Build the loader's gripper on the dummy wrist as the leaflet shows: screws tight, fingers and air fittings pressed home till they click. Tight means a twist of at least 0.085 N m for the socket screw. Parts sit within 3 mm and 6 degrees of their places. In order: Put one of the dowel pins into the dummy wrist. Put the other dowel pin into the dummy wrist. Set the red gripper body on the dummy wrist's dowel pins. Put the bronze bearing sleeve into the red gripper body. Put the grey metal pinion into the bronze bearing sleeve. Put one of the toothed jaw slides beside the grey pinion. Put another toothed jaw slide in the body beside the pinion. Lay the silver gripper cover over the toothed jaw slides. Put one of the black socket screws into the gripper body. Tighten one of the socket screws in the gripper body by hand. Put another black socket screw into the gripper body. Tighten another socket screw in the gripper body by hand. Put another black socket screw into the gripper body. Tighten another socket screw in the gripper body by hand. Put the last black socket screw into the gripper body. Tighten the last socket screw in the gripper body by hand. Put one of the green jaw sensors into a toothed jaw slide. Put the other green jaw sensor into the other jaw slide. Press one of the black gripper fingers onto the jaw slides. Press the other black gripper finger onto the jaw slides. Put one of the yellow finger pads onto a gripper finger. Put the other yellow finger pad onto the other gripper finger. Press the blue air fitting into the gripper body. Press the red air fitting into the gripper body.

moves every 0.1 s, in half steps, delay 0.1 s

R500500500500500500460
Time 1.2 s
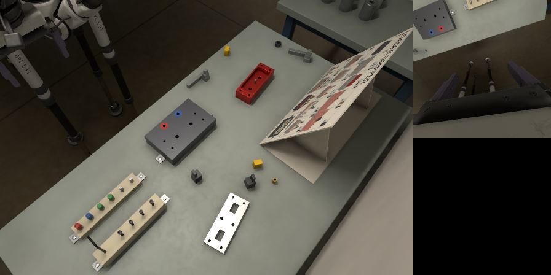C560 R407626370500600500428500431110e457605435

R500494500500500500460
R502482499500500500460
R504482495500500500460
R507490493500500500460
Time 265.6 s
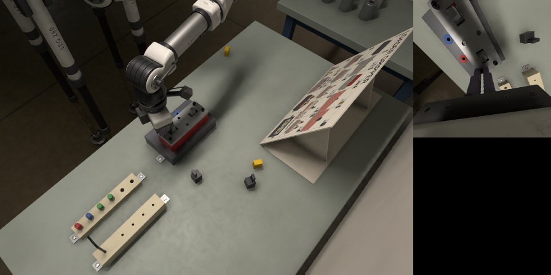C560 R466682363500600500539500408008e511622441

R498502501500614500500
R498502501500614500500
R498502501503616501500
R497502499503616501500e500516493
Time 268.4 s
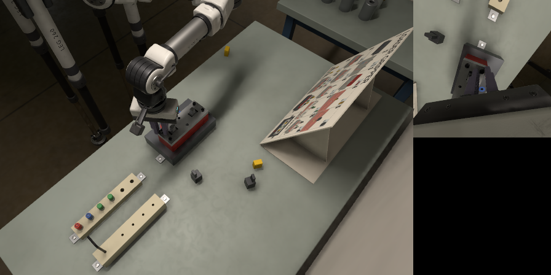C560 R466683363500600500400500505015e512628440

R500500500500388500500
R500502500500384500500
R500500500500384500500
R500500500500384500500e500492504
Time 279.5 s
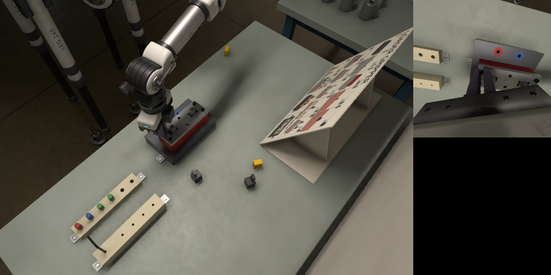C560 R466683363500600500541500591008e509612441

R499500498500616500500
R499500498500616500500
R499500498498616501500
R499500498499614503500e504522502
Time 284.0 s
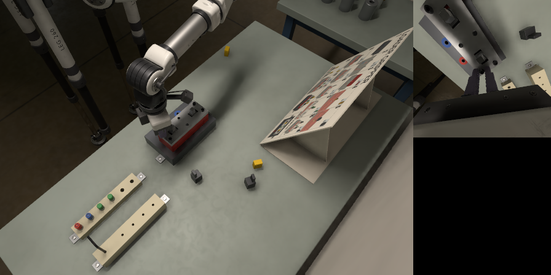C560 R466684363500600500549500413014e511622441

R500500500499386498500
R500500500500386500500
R500500500500384500500e500492500
R500500500500384500500
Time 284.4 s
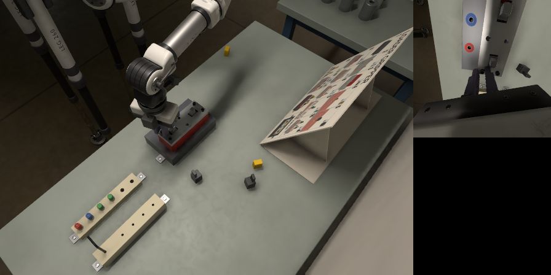C560 R466683363500600500597500474014e511619441

R500502500500386500500
R500500500499386498500
R500498500499384498500
R500498500500384500500
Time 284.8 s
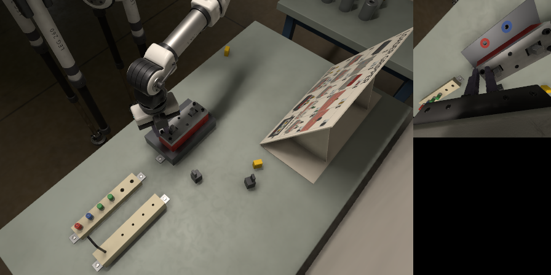C560 R466684363500600500586500551014e510616441

R501500502500386500500
R502500499500386500500
R500500500500392500500
R500500500500410500500
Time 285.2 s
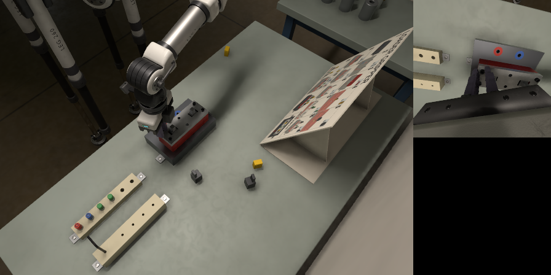C560 R466683363500600500523500597014e509612441

R500500500500438500500
R500500500500468500500
hold
hold
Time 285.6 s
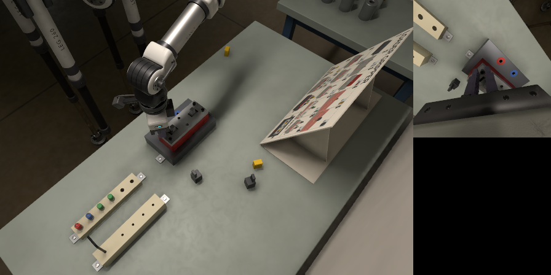C560 R466683363500600500476500597014e509609441

R500500500500500500486
hold
hold
hold
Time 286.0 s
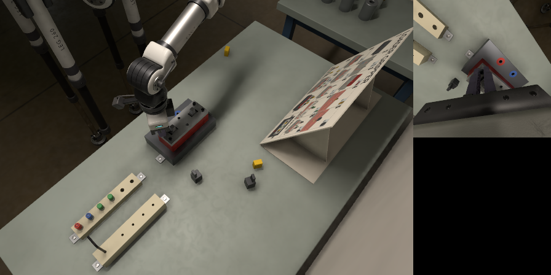C560 R466683363500600500476500597008e509609441

R500500500500510500500
R500500500500532500500
R500500500500560500500e503520498
R500500500500588500500
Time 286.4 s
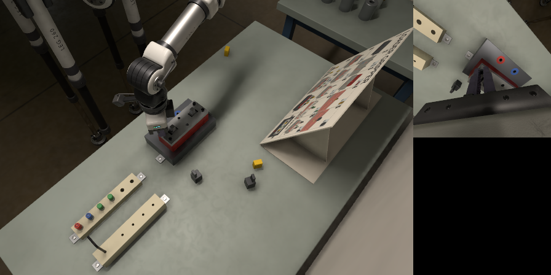C560 R466683363500600500490500599008e509609441

R500500500500606500500
R500500500500614500500
R499500498500614500500
R499500498500614500500
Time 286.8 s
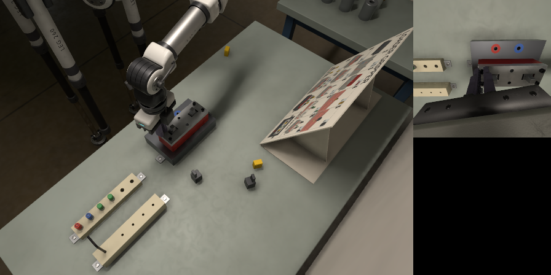C560 R466683363500600500566500575008e510614441

R499500498500614500500
R499500498501616502500
R499500498501616502500e504524500
R499500498500614500500
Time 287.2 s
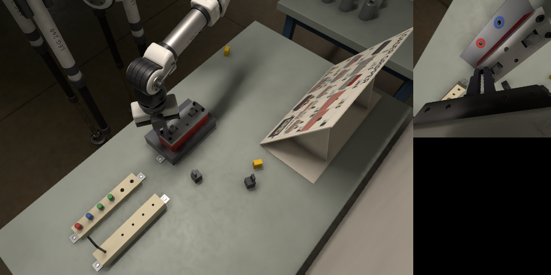C560 R466683363500600500600500505008e511618441

R499500498498614501500
R499500498499614503500
R499500498501616502500
R499500498500616500500
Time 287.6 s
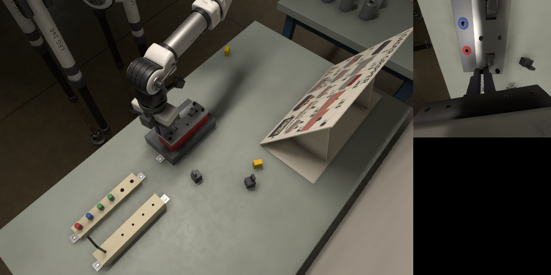C560 R466683363500600500573500432008e511621441

R499500498500616500500
R499500498499614503500e502522499
R499500498499614503500
R499500498501614502500
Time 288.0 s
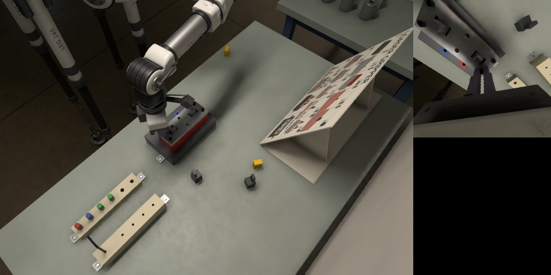C560 R466683363500600500512500401008e511623441

R499500498500616500500
R499500498500616500500
R499500498500614500500
R499500498500614500500
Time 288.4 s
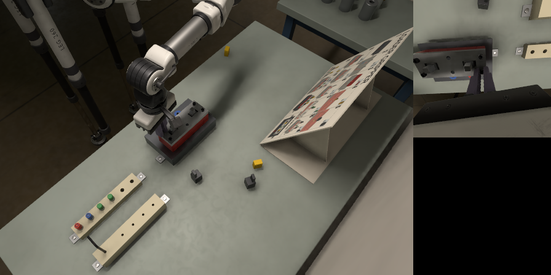C560 R466683363500600500437500422008e511625441

R499500498501614502500e501516497
R499500498501616502500
R497500499501608502500
R497500499498590501500
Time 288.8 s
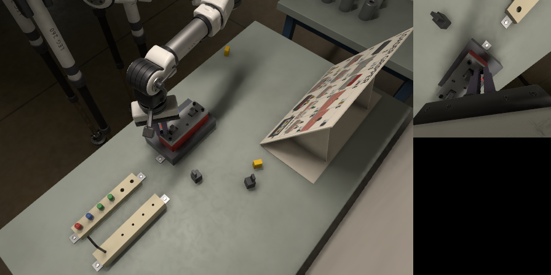C560 R466683363500600501400500499008e512628440

R499500498498564501500
R499500498498532501500
R499500498500510500500
hold
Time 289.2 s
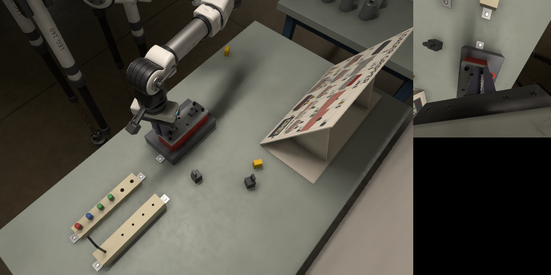C560 R466683363500600500404500528008e512628440

hold
R497500499498498501510
R497500499498498501506
hold
R500500500
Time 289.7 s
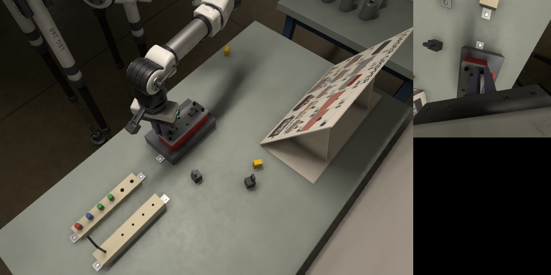C560 R466683363500600500404500528018e512628441

R500500500500492500500
R501500502500468500500
R501500502500440500500
R501500502500412500500
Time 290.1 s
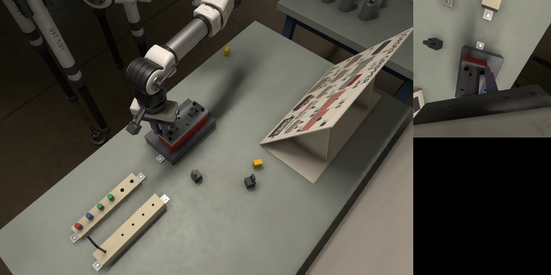C560 R466683363500600500401500514014e512628441

R500500500500394500500
R500500500500386500500e499498498
R500500500500386500500
R500500500500386500500
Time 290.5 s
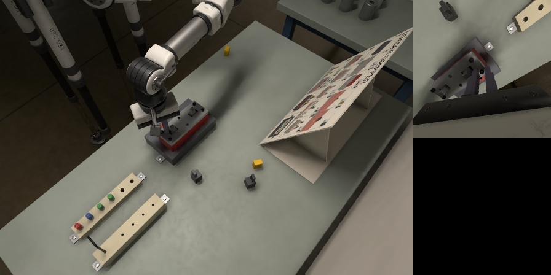C560 R466683363500600500412500453014e512627441

R502498499500386500500
R500500500500384500500
R500500500500384500500
R500500500500386500500
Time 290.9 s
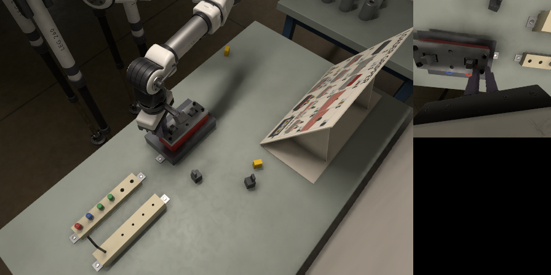C560 R466683363500600500482500402014e511624441

R500500500500386500500
R500500500500384500500
R500500500500384500500
R500500500500386500500
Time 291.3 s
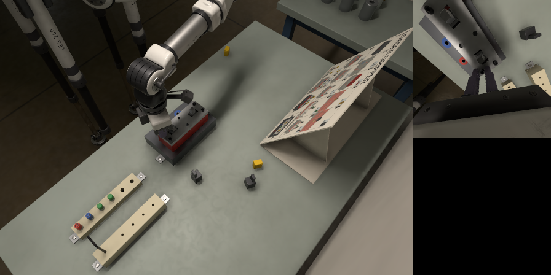C560 R466683363500600500549500413014e511622441

R500500500500386500500e499490503
R501500502499386498500
R503500501499384498500
R500500500500384500500
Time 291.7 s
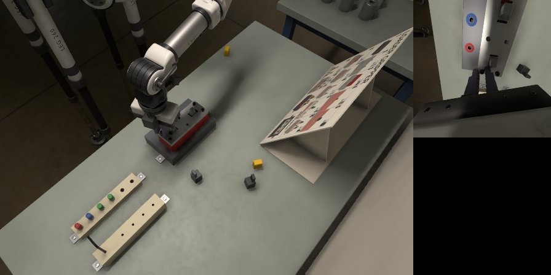C560 R466684363500600500597500474014e511619441

R500500500500386500500
R500500500500386500500
R500498500500386500500e497486499
R500500500500384500500
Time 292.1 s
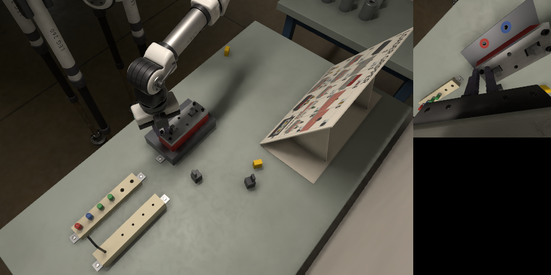C560 R466684363500600500586500551014e510615441

R500500500500384500500
R500500500499386498500
R500500500500394500500
R500500500500412500500
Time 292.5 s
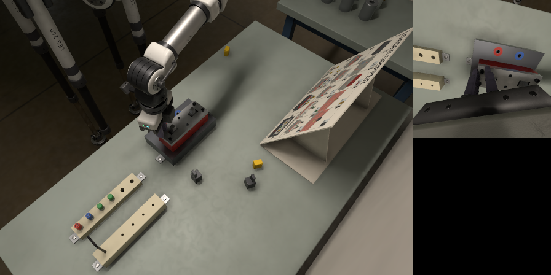C560 R466683363500600500523500597014e510612441

R500500500500436500486
R500500500500466500500
hold
hold
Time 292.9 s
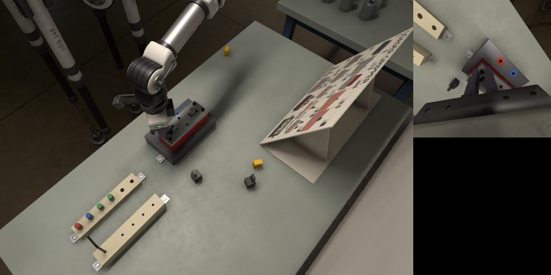C560 R466683363500600500475500597013e509609441

hold
hold
R500500500500510500500
R500500500500532500500
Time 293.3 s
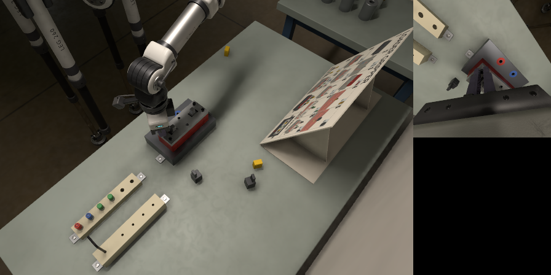C560 R466683363500600500476500597008e509609441

R500500500500560500500e504518500
R500500500500588500500
R500500500500608500500
R500500500500616500500
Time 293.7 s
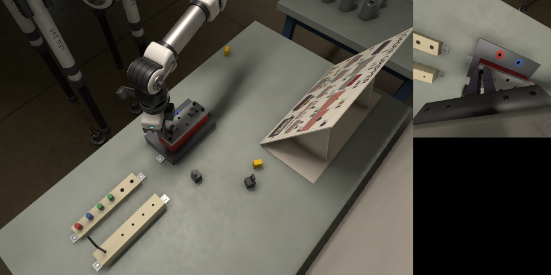C560 R466683363500600500522500597008e510612441

R500500500500616500500
R500500500500616500500e504524500
R500500500500616500500
R500500500500616500500
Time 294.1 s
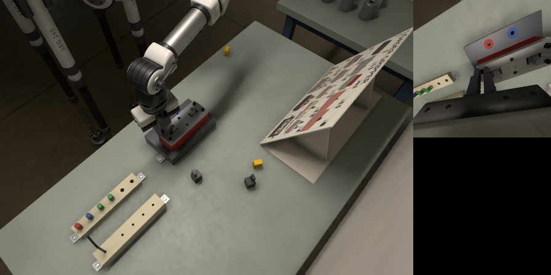C560 R466683363500600500586500551008e510616441

R501500502500616500500
R501500502500618500500
R501500502500618500500
R501500502500616500500e502520499
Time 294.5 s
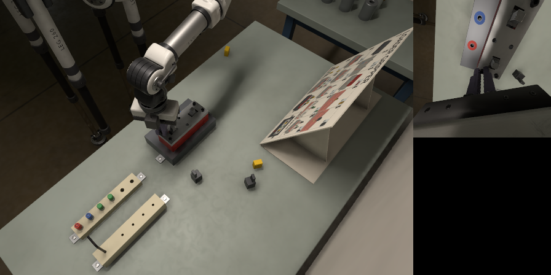C560 R466684363500600499593500463008e511620441

R501500502502616499500
R501500502502616499500
R501500502500616500500
R501500502500616500500
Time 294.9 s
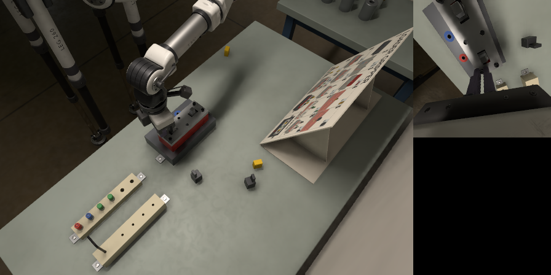C560 R466684363500600500537500407008e511623441

R501500502500616500500e501516502
R501500502502616499500
R500498500502610499500
R500498500502590499500
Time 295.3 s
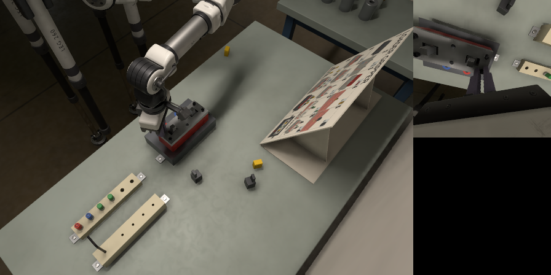C560 R466684363500600500468500405008e512625441

R500498500500564500500
R500498500500534500500
hold
hold
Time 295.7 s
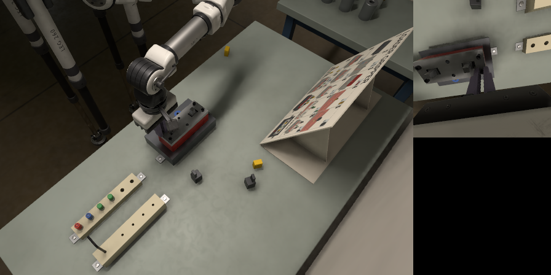C560 R466684363500600500435500424008e512626441

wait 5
R500496500500508500500
R500496500500516500500
R500496500500520500500
R500496500500520500500
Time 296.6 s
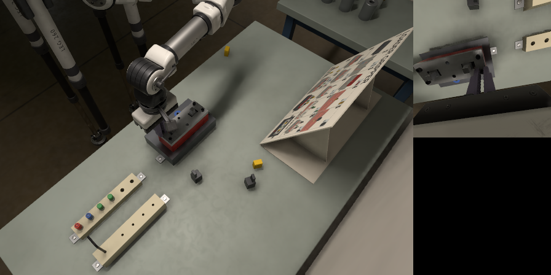C560 R466684363500600500430500429008e512626441

R500496500500520500500
R500496500500520500500
R500496500500520500500
R500496500500520500500
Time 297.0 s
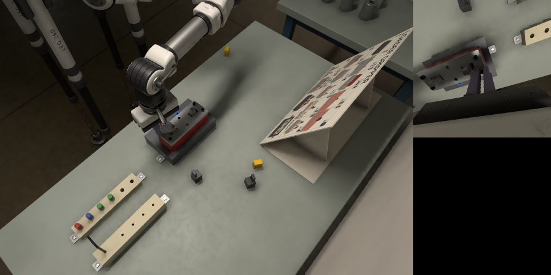C560 R466684363500600500422500438008e512626441

R500496500500520500500
R500496500500520500500
R500496500500516500500
R500496500500510500500
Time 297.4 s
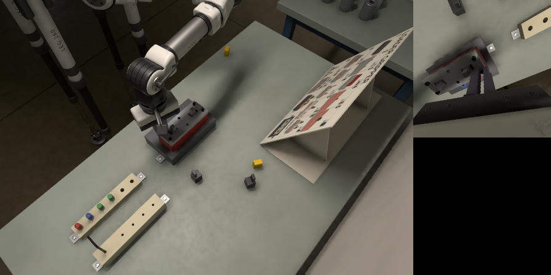C560 R466684363500600500413500450008e512627441

R500496500500508500500
R500496500500508500500
R500496500500508500500
R500496500500506500500
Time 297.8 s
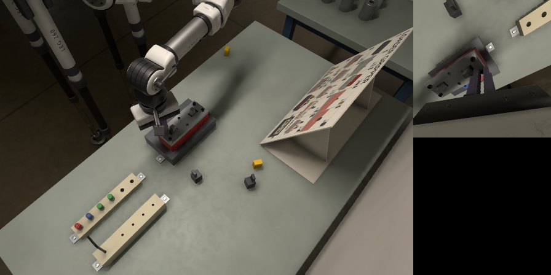C560 R466684363500600500411500454008e512627441

R500496500500506500500
R500496500500508500500
R500496500500508500500
R500496500500508500500
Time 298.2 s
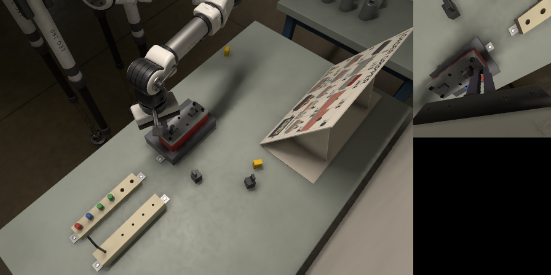C560 R466684363500600500409500459008e512627441

R500496500500508500500
R500496500500508500500
R500496500500512500500
R500496500500518500500
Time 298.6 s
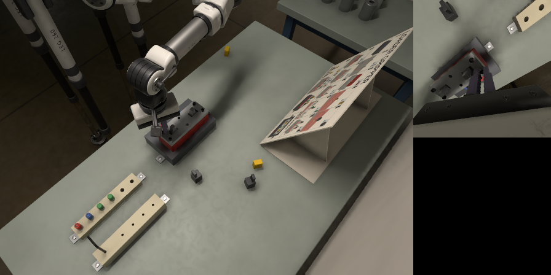C560 R466684363500600500407500463008e512627441

R500498500500520500500
R500498500500520500500
R500498500500522500500
R500498500500522500500
